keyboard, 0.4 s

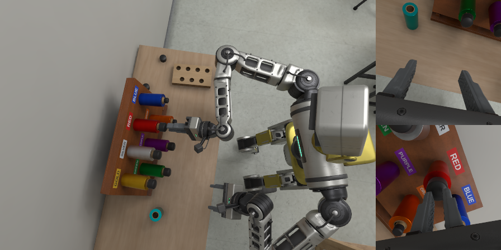R -67 940 215, -94 31 15, -27 -93 25, 14. L 88 943 -42, -58 81 9, 11 -3 99, 64. Base. Camera 1228, 0 97 23, 100 0 0

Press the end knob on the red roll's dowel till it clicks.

R> a7 f2 w1 x14
